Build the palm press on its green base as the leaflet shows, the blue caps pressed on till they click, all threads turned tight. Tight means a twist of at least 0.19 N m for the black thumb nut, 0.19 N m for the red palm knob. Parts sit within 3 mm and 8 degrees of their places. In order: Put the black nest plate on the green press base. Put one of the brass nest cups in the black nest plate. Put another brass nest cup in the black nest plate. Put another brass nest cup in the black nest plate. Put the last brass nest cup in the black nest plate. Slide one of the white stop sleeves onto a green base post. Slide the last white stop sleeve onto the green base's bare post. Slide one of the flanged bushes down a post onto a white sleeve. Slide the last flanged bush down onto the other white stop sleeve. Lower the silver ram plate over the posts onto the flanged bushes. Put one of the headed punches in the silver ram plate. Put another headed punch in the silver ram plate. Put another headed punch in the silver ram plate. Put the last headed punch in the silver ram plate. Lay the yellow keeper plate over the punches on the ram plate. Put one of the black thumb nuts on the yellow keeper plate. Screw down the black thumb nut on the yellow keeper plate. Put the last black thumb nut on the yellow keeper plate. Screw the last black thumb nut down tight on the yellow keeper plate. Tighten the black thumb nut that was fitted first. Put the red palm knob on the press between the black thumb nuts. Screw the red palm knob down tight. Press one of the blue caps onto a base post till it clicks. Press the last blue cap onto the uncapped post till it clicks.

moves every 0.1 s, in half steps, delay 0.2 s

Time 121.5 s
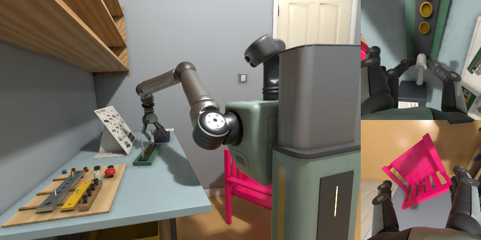C509 R656552544500600500404500472126t500425645i523574647m500574647r477574647e681472473 L454568513505600497400505507017t500519645i523413641m500485647r477414640e507480464

L500510498
hold
hold
hold
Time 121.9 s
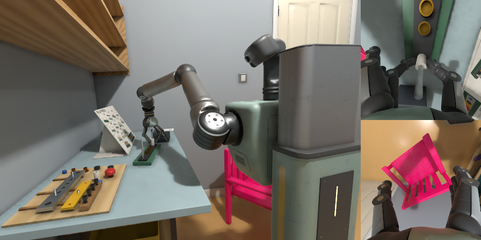C509 R656552544500600500404500472126t500425645i523574647m500574647r477574647e681472473 L454571513505600497400505506017t500519645i523413641m500484647r477414640e507481465

L500498498500502500500t500498499m500503499
Lt500499500m500501500
L500498498500502500500t500501500m500499500
Lt500501500
Lt500502500m500499500
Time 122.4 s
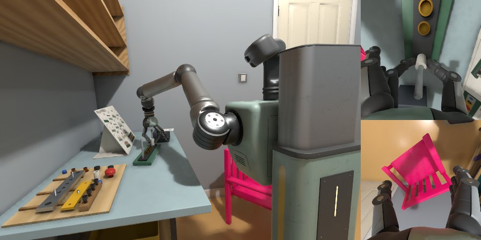C509 R656552544500600500404500472126t500425645i523574647m500574647r477574647e681472473 L454571513505600496400505508019t500520645i523413641m500483647r477414640e507481465

Lm500499500
Lt500505500m500495500
Lt500503500i500498499r500498499
Li500491494r500491494
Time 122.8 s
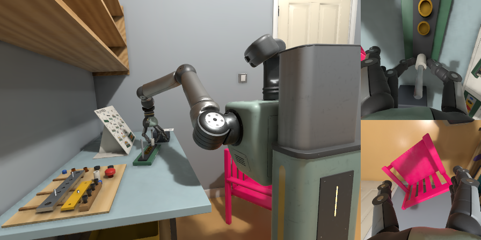C509 R656552544500600500404500472126t500425645i523574647m500574647r477574647e681472473 L454571513505600496400505508022t500522645i523413641m500482647r477414640e507481465

L502496498i500489492r500489493
L501480496i500490493r500489493
L498464492500498500500i500492493r500492494
L491458475i500494495r500495496
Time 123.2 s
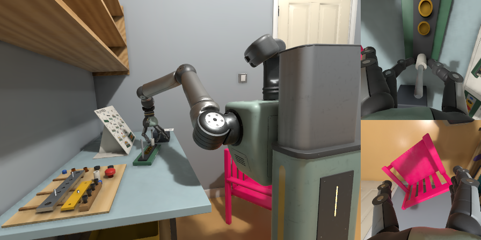C509 R656552544500600500404500472126t500425645i523574647m500574647r477574647e681472473 L454569512505600496400505508028t500524645i523404634m500478647r477403634e508480465

L482460453502500500500r500497497
L472466428502502500500r500498498
L465468411500504500500
L461472402500504500500r500499499
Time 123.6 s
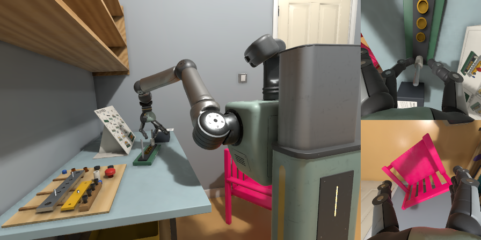C509 R656552544500600500404500472126t500425645i523574647m500574647r477574647e681472473 L450561503505600497400505508028t500524645i523397629m500478647r477399630e508475460

L459476396500504500500
L459480396500504500500
L457484395500504500500
L457490395
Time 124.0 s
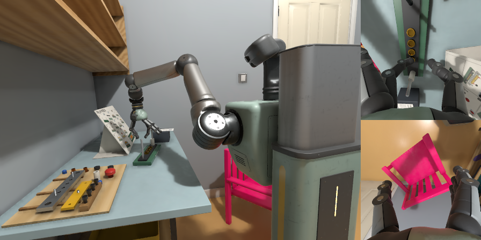C509 R656551544500600500404500472126t500425645i523574647m500574647r477574647e681472473 L441556481505600498401505511028t500524645i523397629m500478647r477398629e509471456

L459494394500504498500
L459498394
L459502392500504500500
L459506394500504500500
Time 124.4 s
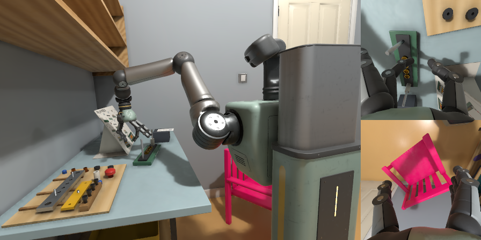C509 R656551544500600500404500472126t500425645i523574647m500574647r477574647e681472473 L432554458506600498401506514028t500524645i523397629m500478647r477398629e503470453

L459510394500504500500
L460518398
L461524402500502500500
L464526409500504500500
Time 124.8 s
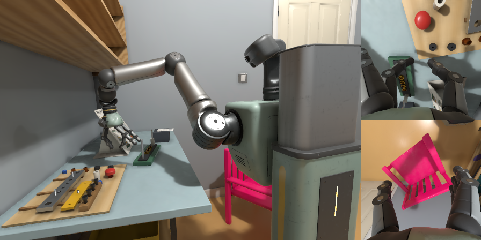C509 R656551544500600500404500472126t500425645i523574647m500574647r477574647e681472473 L423557436506600499402506517028t500524645i523397629m500478647r477398629e492471449

L469526421e452514477
L477526440
L481524451500502500500
L489516466
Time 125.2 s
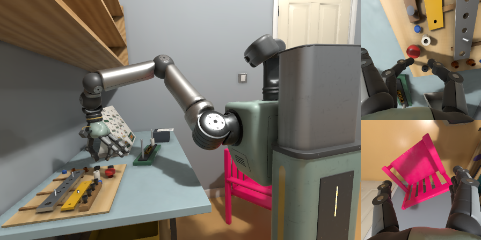C509 R656551544500600500404500472126t500425645i523574647m500574647r477574647e681472473 L416563419506600500402506518028t500524645i523397629m500478647r477398629e481474444

L493512477
L497506488
hold
hold
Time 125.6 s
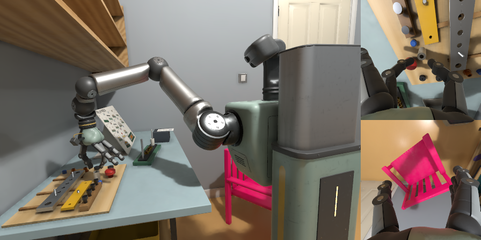C509 R656551544500600500404500472126t500425645i523574647m500574647r477574647e681472473 L414566414507600500402507519028t500524645i523397629m500478647r477398629e477476442

hold
L500498498
hold
hold
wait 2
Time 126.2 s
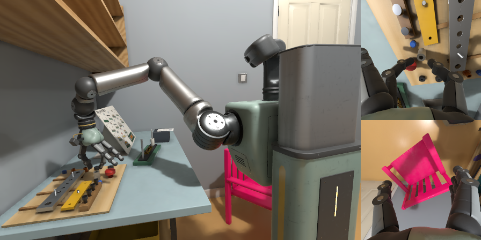C509 R656551544500600500404500472126t500425645i523574647m500574647r477574647e681472473 L413566414506600499402506519028t500524645i523397629m500478647r477398629e477476442

hold
L502508500
L502518500
L502528498
L502532498500500502500
L502530498
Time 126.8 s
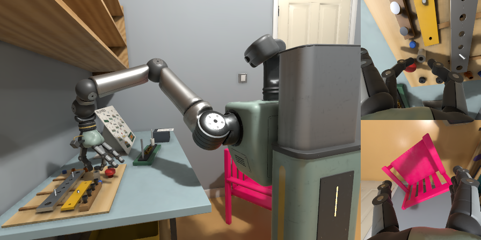C509 R656551544500600500404500472126t500425645i523574647m500574647r477574647e681472473 L414570414507600499402507519028t500524645i523397629m500478647r477398629e476478443

L502524500
L502518500
L500510498
L502504498
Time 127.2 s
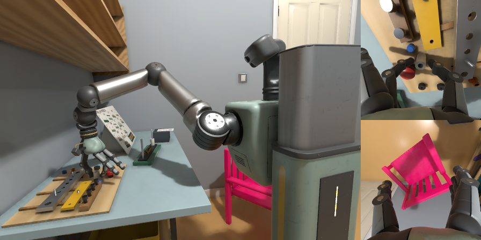C509 R656551544500600500404500472126t500425645i523574647m500574647r477574647e681472473 L414576414506600500402506519028t500524645i523397629m500478647r477398629e474481445

hold
hold
hold
hold
Lt500498500m500503500
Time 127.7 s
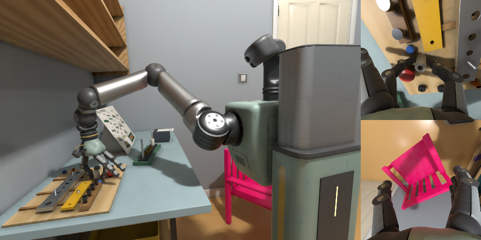C509 R656551544500600500404500472126t500425645i523574647m500574647r477574647e681472473 L414577414506600500402506519028t500524645i523397629m500478647r477398629e474481446

Lt500495500m500506500
hold
Lt500495500m500506500
Lt500499500m500502499
Lt500496499i500501501m500507498r500502502
Lt500496498i500504504m500508497r500505504
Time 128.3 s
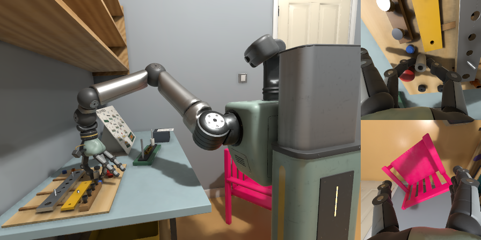C509 R656551544500600500404500472126t500425645i523574647m500574647r477574647e681472473 L414577414506600500402506519018t500520645i523397629m500483647r477398629e474481446

Lt500495498i500506505r500506505
Li500506505r500506505
Li500505504r500506505
Li500505504r500507505
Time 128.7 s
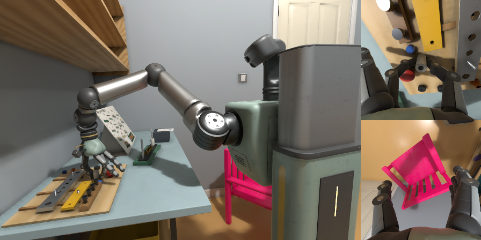C509 R656551544500600500404500472126t500425645i523574647m500574647r477574647e681472473 L414577414506600500402506519016t500519645i523402633m500485647r477402633e474481446

L500496498i500505503
L502484500
L505470503r500504502
L513454514i500504502r500504502
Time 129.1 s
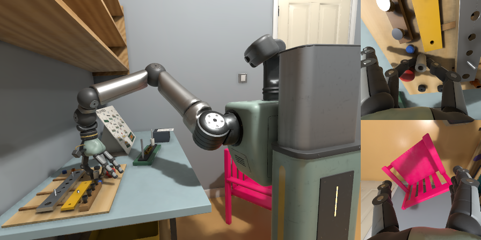C509 R656551544500600500404500472126t500425645i523574647m500574647r477574647e681472473 L414576414506600500402506519016t500519645i523408638m500485647r477409638e474481445

L522442526500498500500
L533436542500496500500
L544436554500496500500
L553438566500496498500e578462510
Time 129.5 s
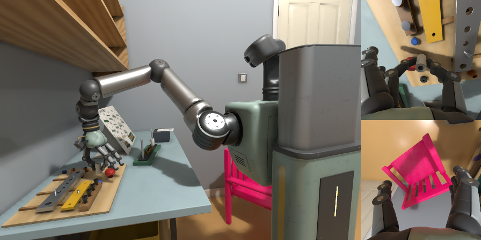C509 R656551544500600500404500472126t500425645i523574647m500574647r477574647e681472473 L417566418505600499402506518016t500519645i523412639m500485647r477413640e483475446

L558446571500494498500e585454494
L561452575502494500500e584460492
L561458577502494500500e577472498
L559464575500494498500
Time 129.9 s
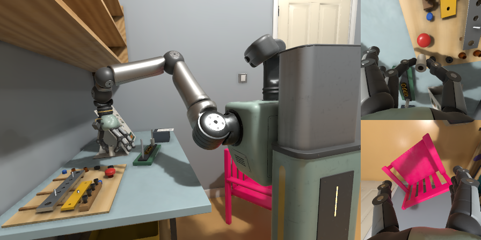C509 R656552544500600500404500472126t500425645i523574647m500574647r477574647e681472473 L429553433506600499401506514016t500519645i523412640m500485647r477413640e501466447

L556472572500494498500
L553480564502496500500
L547484557502496500500
L537488547
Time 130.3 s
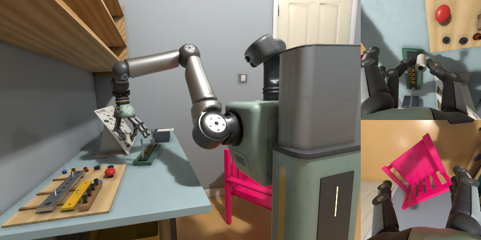C509 R656552544500600500404500472126t500425645i523574647m500574647r477574647e681472473 L442546449506600499401506510016t500519645i523412640m500485647r477413640e515463448

L528494537502498500500
L520498524
L514500516500498498500
hold
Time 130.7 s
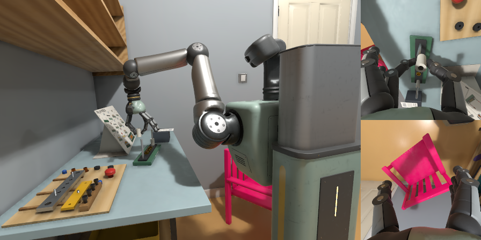C509 R656552544500600500404500472126t500425645i523574647m500574647r477574647e681472473 L449544459505600500400505508016t500519645i523412640m500485647r477413640e521463448

L502500500
L500500498502500500500
hold
hold
